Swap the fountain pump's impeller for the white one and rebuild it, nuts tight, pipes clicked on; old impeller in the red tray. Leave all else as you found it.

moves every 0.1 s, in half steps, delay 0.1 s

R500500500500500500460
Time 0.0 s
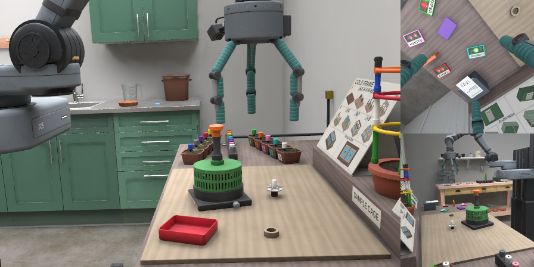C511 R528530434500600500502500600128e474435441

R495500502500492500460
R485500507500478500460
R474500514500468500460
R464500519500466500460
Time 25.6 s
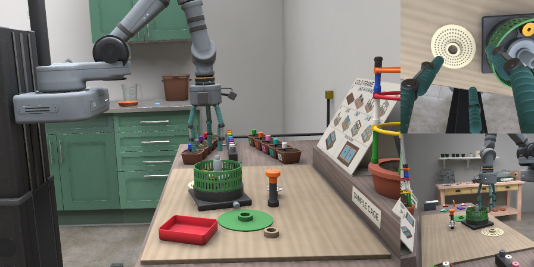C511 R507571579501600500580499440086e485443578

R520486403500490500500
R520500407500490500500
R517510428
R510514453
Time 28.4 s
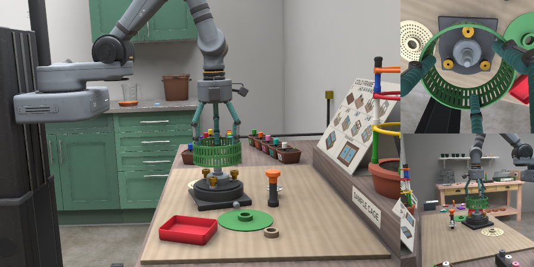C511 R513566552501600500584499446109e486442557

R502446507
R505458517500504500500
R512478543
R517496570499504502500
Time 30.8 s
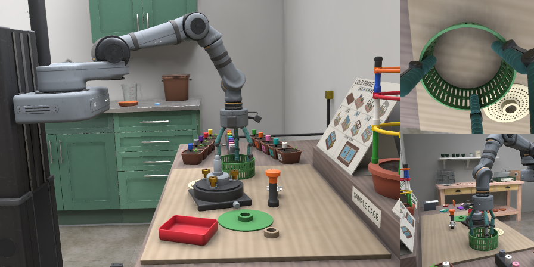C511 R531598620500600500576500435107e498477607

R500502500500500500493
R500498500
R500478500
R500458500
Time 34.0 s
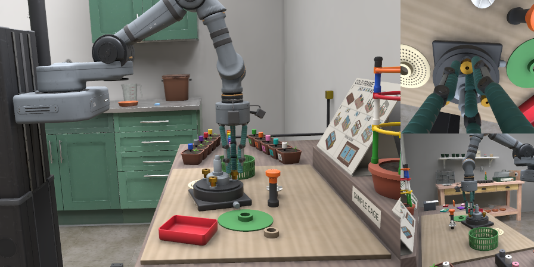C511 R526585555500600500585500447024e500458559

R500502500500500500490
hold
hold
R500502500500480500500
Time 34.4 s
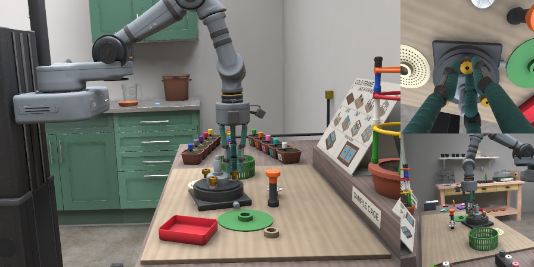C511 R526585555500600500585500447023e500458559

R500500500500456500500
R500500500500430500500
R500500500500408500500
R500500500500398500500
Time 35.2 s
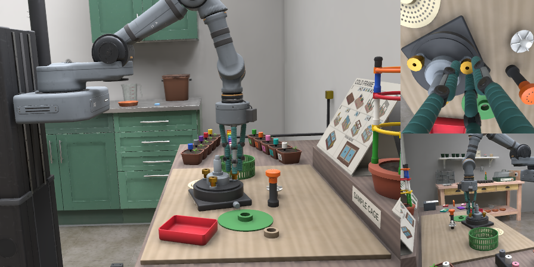C511 R526585555500600500582500557023e501457557

R500500500500396500500
R500500500500398500500
R500500500500396500500
R500500500500398500500
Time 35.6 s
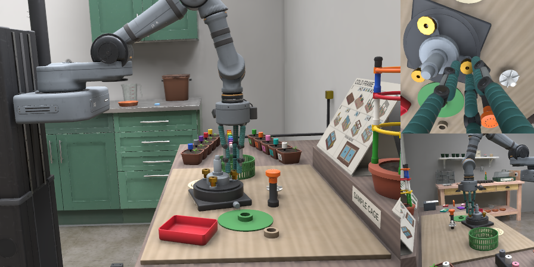C511 R526585555500600500518500598023e501457556

R500500500500398500500
R500500500500396500500
R500500500500396500500
R500500500500398500500
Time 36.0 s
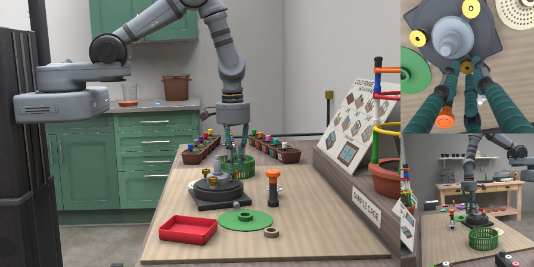C511 R526585555500600500443500582023e501457554

R500500500500398500500
R500500500500398500500
R500500500500396500500
R500500500500396500500
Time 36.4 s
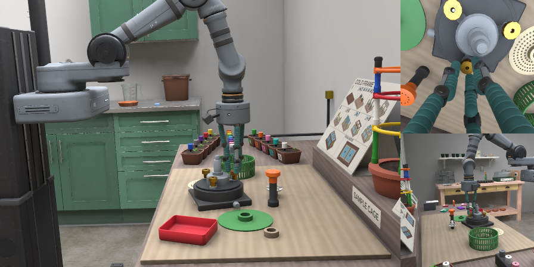C511 R526585555500600500402500520023e501458553

R500500500500396500500
R500500500500398500500
R500500500501398498500
R500500500501398498500
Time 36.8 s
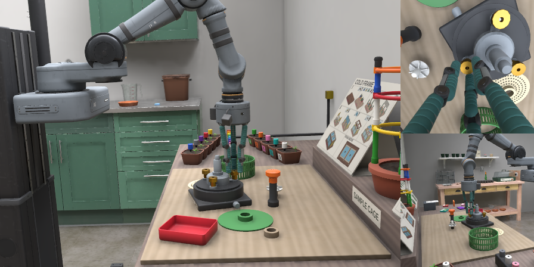C511 R526585555500600500416500445023e500458552

R500500500500404500500
R500500500500440500500
hold
hold
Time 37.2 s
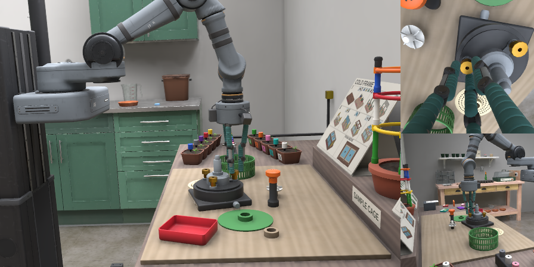C511 R526585555500600500458500409023e499458552

R500500500500500500500
R500500500500500500510
R500500500500500500507
hold
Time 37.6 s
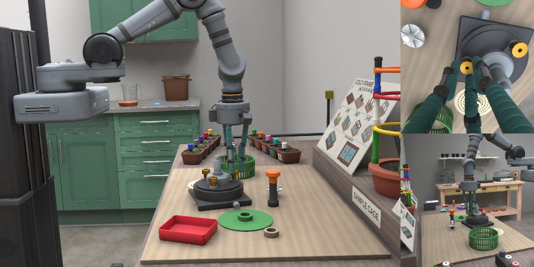C511 R526585555500600500458500409027e499458552

hold
R500500500500508500500
R500500500500546500500
R500500500500586500500
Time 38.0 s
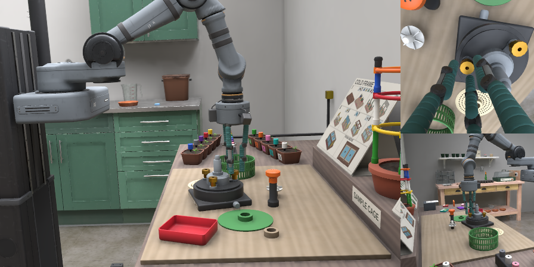C511 R526585555500600500452500412031e499458552

R500500500500606500500
R500500500500610500500
R500500500500610500500
R500500500500610500500
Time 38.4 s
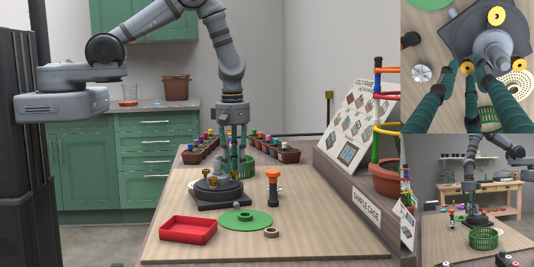C511 R526585555500600500404500472031e500458552

R500500500500608500500
R500500500500610500500
R500500500500610500500
R500500500500608500500
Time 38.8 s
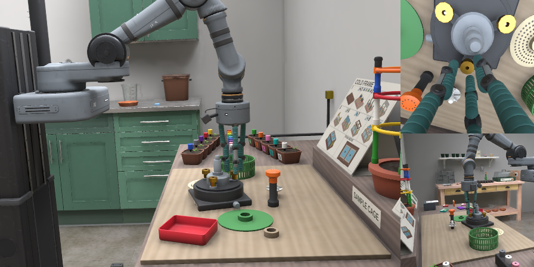C511 R526585555500600500414500552031e501458553

R500500500500608500500
R500500500500610500500
R500500500500610500500
R500500500500610500500
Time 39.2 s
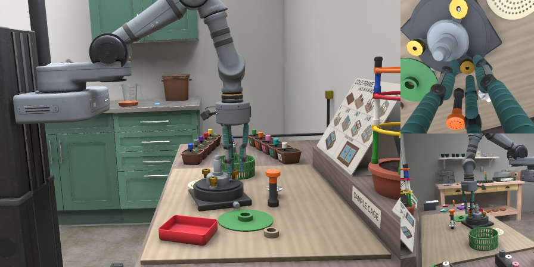C511 R526585555500600500480500598031e501457555

R500500500500610500500
R500500500500610500500
R500500500500610500500
R500500500500610500500
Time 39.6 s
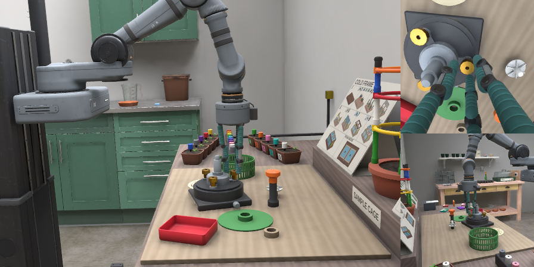C511 R526585555500600500558500581031e501457556

R500500500500610500500
R500500500500608500500
R500500500500608500500
R500500500500608500500
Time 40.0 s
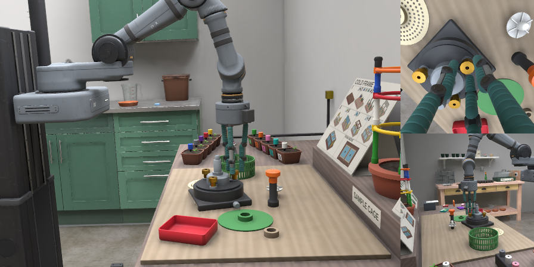C511 R526585555500600501599500513031e501457557

R500500500500610500500
R500500500500610500500
R500500500500610500500
R500500500499610502500
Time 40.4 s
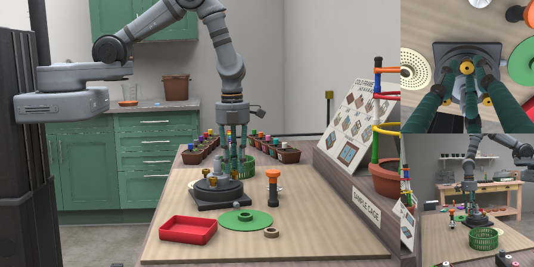C511 R526585555501600501576500436031e500458558

R500500500499610502500
R500502500500602500489
R500502500498562499500
R500502500498522499500
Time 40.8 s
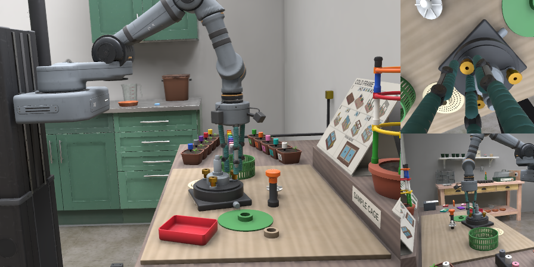C511 R526585555500600500510500401027e499459560

hold
R500500500500492500500
R500500500500454500495
R500500500500414500500
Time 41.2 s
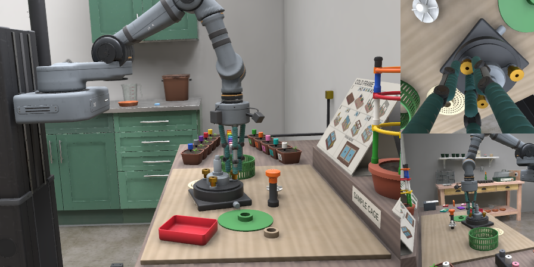C511 R526585555501600500513500401024e499459560

R500500500500396500500
R500500500500394500500
R500500500500394500500
R500500500500394500500
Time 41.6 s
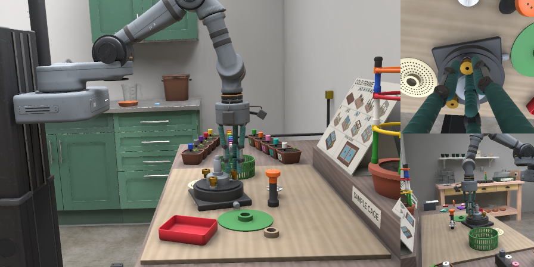C511 R526585555501600500578500438024e500458559

R500500500500394500500
R500500500500392500500
R500500500498392499500
R500500500498394499500
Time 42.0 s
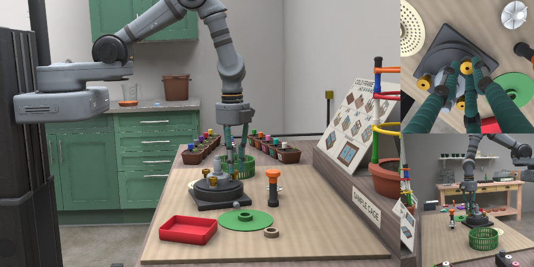C511 R526585555500600500599500514024e501458557

R500500500500394500500
R500500500500394500500
R500500500500394500500
R500500500500392500500
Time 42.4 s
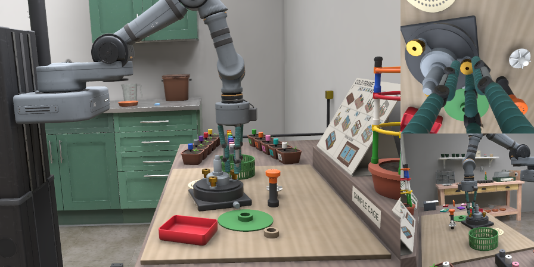C511 R526585555500600500559500581024e501457556

R500500500500394500500
R500500500500394500500
R500500500498392499500
R500500500498394499500
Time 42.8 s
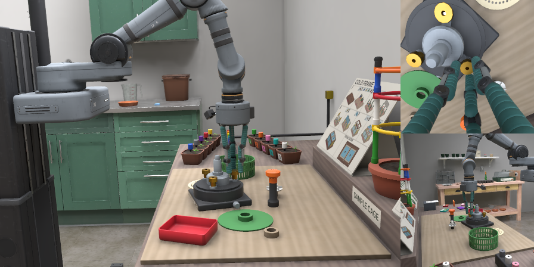C511 R526585555500600500483500598024e501457555

R500500500500394500500
R500500500500394500500
R500500500500392500500
R500500500500392500500
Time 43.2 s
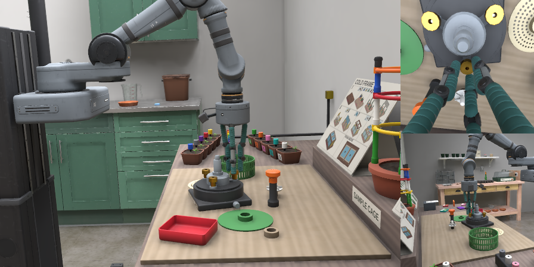C511 R526585555500600500417500556024e501457554

R500500500498394499500
R500500500498394499500
R500500500500392500500
R500498500500394500500
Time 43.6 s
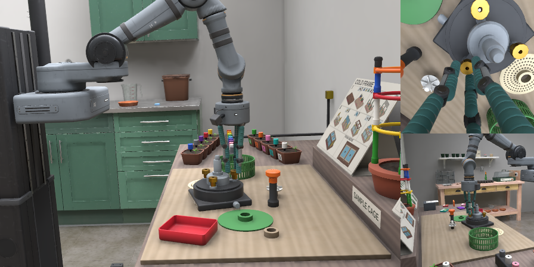C511 R526585555500600500402500479024e500458553

R500498500500394500500
R500498500500394500500
R500498500498394499500
R500498500498400499500
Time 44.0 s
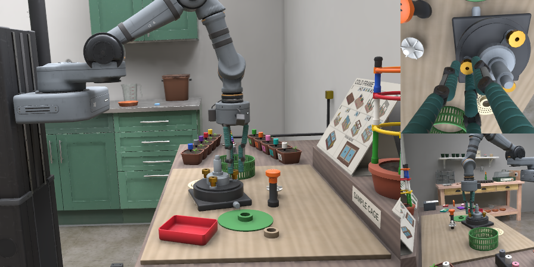C511 R526585555500600500447500415024e499458552

R500498500500436500500
hold
hold
hold
